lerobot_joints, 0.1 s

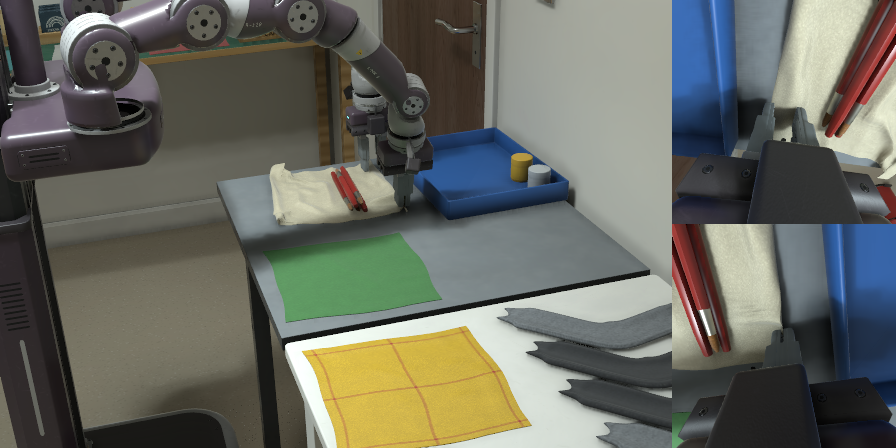R joints -8 77 5 56 18 42 -96, 581 -71 20, 0 21 -98, 100 0 0, 2. L joints -9 72 11 56 0 41 -81, 575 103 27, 1 -1 -100, -100 0 -1, 24. Torso joints 772. Base. Camera 70 -1647 766, 21 88 -43, 97 -25 -5
{"right_j1.pos": -7.8, "right_j2.pos": 77.2, "right_j3.pos": 5.1, "right_j4.pos": 55.6, "right_j5.pos": 18.2, "right_j6.pos": 41.8, "right_j7.pos": -96.0, "right_grip.pos": 2, "left_j1.pos": -9.3, "left_j2.pos": 71.6, "left_j3.pos": 11.0, "left_j4.pos": 55.9, "left_j5.pos": 0.5, "left_j6.pos": 40.9, "left_j7.pos": -81.0, "left_grip.pos": 26, "t1.pos": 772.4, "forward.pos": 0.0, "left.pos": 0.0, "turn_left.pos": 0.0}

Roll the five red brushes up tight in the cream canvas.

{"right_j1.pos": -7.8, "right_j2.pos": 77.2, "right_j3.pos": 5.1, "right_j4.pos": 55.6, "right_j5.pos": 18.2, "right_j6.pos": 41.8, "right_j7.pos": -96.0, "right_grip.pos": 1, "left_j1.pos": -8.9, "left_j2.pos": 72.7, "left_j3.pos": 10.3, "left_j4.pos": 54.5, "left_j5.pos": -0.2, "left_j6.pos": 42.2, "left_j7.pos": -80.9, "left_grip.pos": 29, "t1.pos": 772.4, "forward.pos": -0.1, "left.pos": 0.0, "turn_left.pos": 0.0}
